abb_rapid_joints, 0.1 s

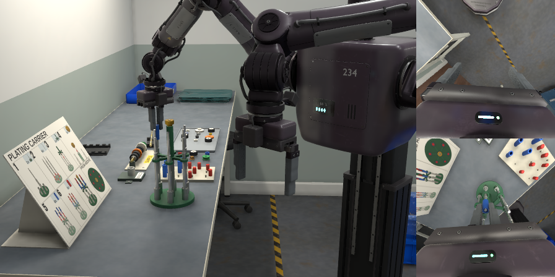R joints 141 16 102 111 44 35 49, 236 -594 246, 0 0 -100, -100 9 0, 15. L joints 129 17 -118 90 -75 37 158, 506 77 315, 0 0 -100, 0 100 0, 110. Torso joints 733. Base. Camera 1198 642 659, -67 -69 -28, -72 70 -1
T_ROB_R: MoveAbsJ [141.5,15.9,102.3,110.6,44.2,35.5,49.1], vmax, fine, tool0;
T_ROB_R: g_MoveTo 14.7;
T_ROB_L: MoveAbsJ [129.1,16.9,-118.2,89.8,-75.3,37.1,158.3], vmax, fine, tool0;
T_ROB_L: g_MoveTo 110.0;
Set_torso [733.3];
Set_base [0.0,0.0,0.0];

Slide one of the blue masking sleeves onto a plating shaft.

T_ROB_R: MoveAbsJ [139.6,17.7,104.1,110.7,43.1,32.5,48.6], vmax, fine, tool0;
T_ROB_R: g_MoveTo 0.1;
